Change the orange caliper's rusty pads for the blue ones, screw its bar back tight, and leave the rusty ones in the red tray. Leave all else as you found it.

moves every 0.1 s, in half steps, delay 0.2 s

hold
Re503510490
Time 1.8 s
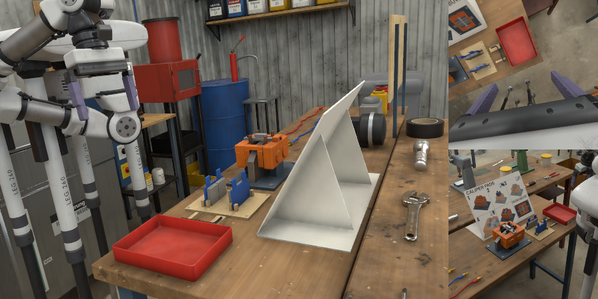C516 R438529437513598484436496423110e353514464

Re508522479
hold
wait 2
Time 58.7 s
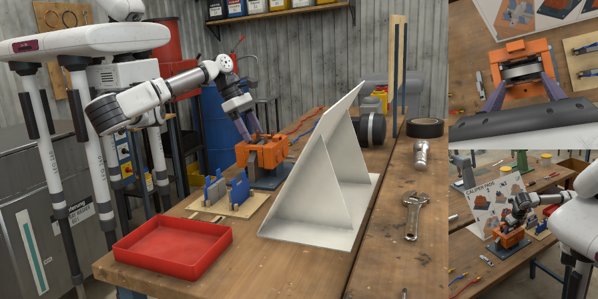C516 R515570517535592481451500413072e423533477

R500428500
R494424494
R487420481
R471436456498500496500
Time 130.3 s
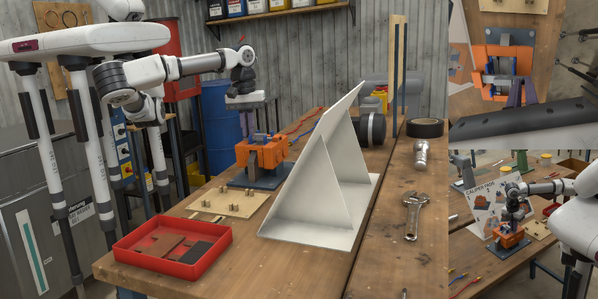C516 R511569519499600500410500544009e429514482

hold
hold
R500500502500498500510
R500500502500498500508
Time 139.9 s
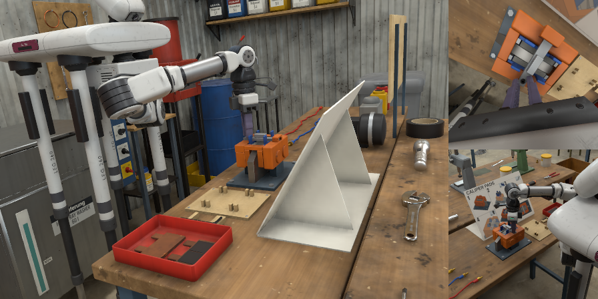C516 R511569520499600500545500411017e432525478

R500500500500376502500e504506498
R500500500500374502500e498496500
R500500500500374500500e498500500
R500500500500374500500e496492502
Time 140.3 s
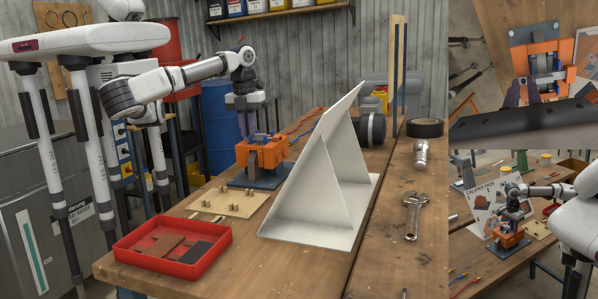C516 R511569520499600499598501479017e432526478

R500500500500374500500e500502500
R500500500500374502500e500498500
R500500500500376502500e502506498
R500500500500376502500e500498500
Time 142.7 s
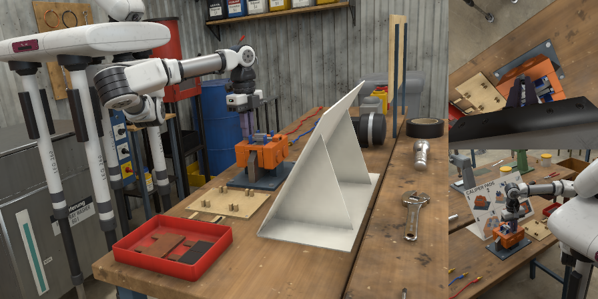C516 R511569520500600500586501551009e430516481

R498500498500626500500e498498500
R498500498500626500500e500502500
R498500498500626500500e500502500
R498500498498626500500e500500500
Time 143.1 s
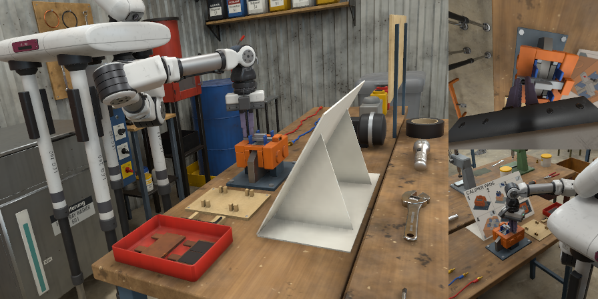C516 R511569520499600500589501454009e429516481

R496500498498624500500e500504498
R496500498500624500500e498496502
R496500498500626500500e500502500
R496500500500626502500e502500500
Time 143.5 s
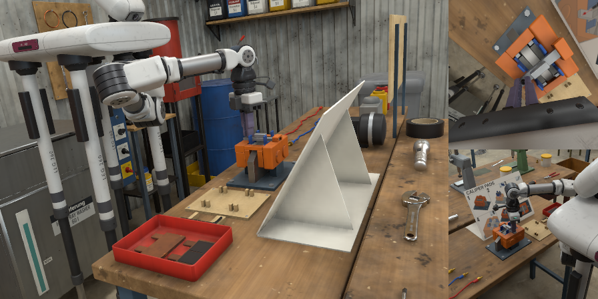C516 R511569520500600500520500402009e429516481

R496500500500626502500e502502500
R496500500500626502500e502504498
R496500500500626500500e498500500
R496500500500626500500e500504498
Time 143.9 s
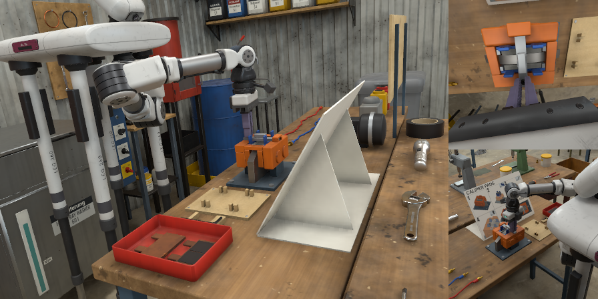C516 R511569519500600500445500416009e430516481

R498502500500626500500e500496502
R498502500500604502500e504508496
R498502498500574500500e500510496
R500500500500490500500e498496502
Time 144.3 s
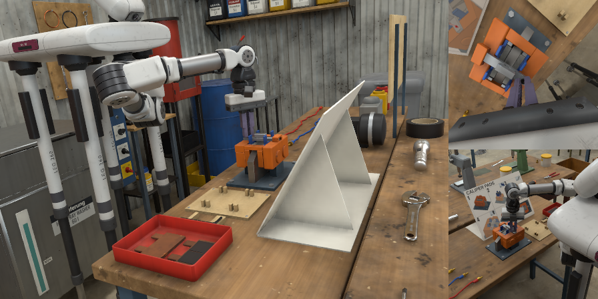C516 R511569520500600500401499485008e430516481

hold
hold
hold
hold
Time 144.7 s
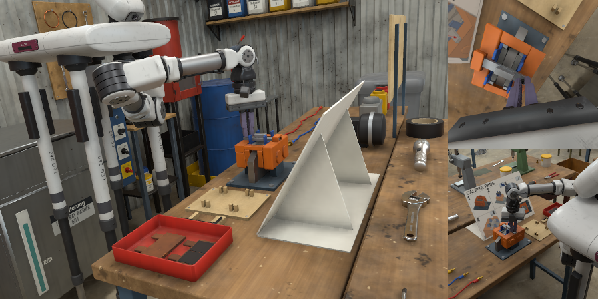C516 R511569520500600500402499481008e429516482

R500500500500500500510
R500500500500500500505
hold
hold
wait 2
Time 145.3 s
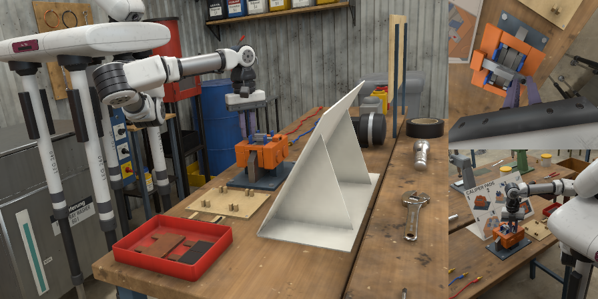C516 R511569520500600500402499481015e429516482

R500498500
R500482500
R500466500
R500470500
hold
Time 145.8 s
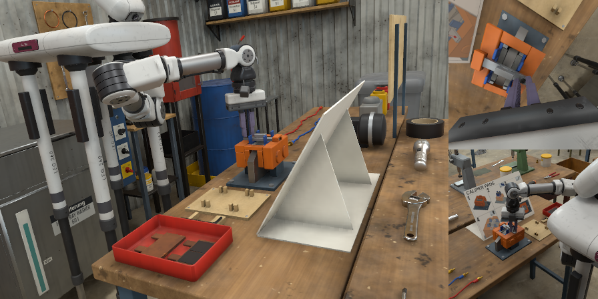C516 R511567520500600500402500481013e429514482

hold
hold
hold
R489482485498488498500
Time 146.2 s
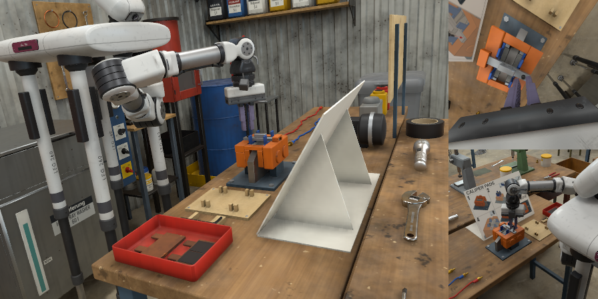C516 R511564520500600500402500481013e429513482

R474464466496476494500
R454470438493472489500
R440488415491472487500
R433500403489472485500
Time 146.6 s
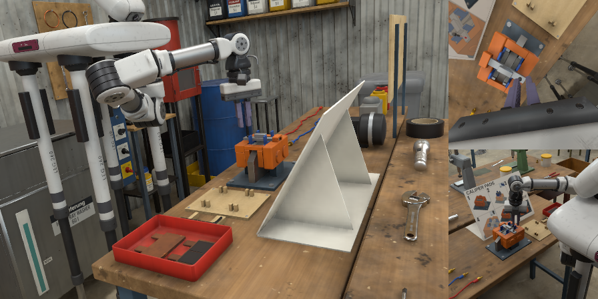C516 R506559513504600497405503468013e421515482

R433500403487472485500
R433500405485472487500e399564513
R433500405485472487500
R431502403485474487500
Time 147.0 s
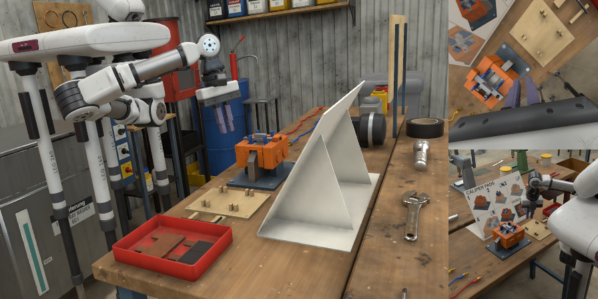C516 R493559493516598491414509449013e398527483

R431502403483474487500
R433512405483474489500
R435528409483474491500
R438548413486474497500
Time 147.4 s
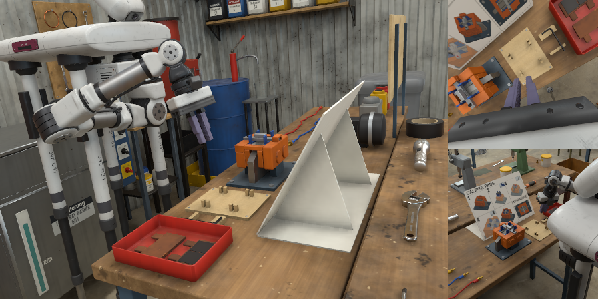C516 R479560473528595485427511433013e381541489

R442562421488472501500
R445576428490472505500
R451580436490474505500
R460572449492480505500
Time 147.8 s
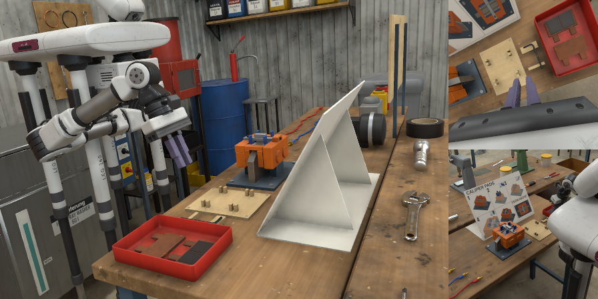C516 R467572457532593483441505419013e371555496

R471556462494484504500
R486530479
hold
R500500500
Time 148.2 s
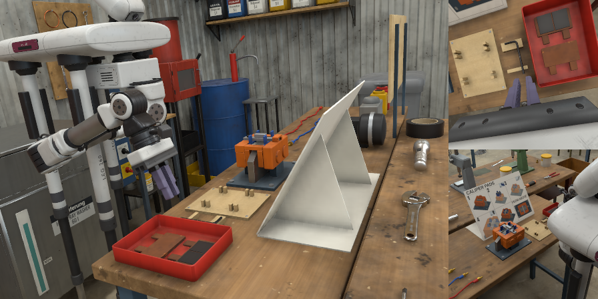C516 R461583448532593483451500413013e368562499

hold
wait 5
R525520490
R548538479
R558550476500498502500
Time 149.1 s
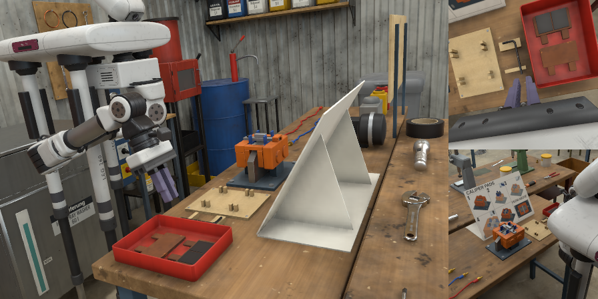C516 R461583448532593482451500413013e369562499

R552548478
R537546483
R523542488
R510526495
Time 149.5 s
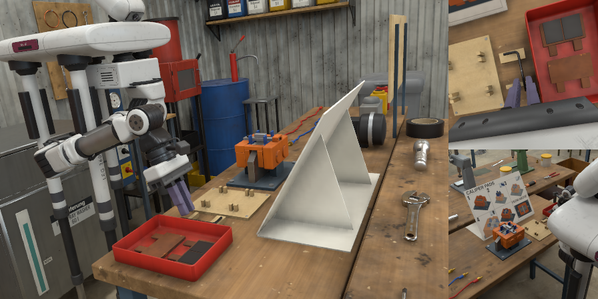C516 R472593444531593483452500412013e377565493

hold
R500500500
hold
R500500500500500500487
